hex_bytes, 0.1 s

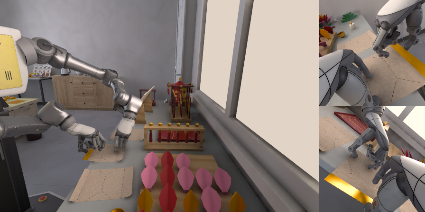R -285 393 645, 14 99 1, 99 -14 4, 28, tips 15 19 122, 17 81 123, 7 47 80, -11 44 72. L -195 407 701, -27 96 -2, -4 1 100, 26, tips 15 -21 122, 17 -80 124, 7 -47 80, -11 -44 71. Base. Camera 412, 1 27 96, 100 -2 0

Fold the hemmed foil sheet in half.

8028237BB7A88027FDC09800800800800800800800800800800800800800800800800800800BBC800800800800800800800800800800800800800800800
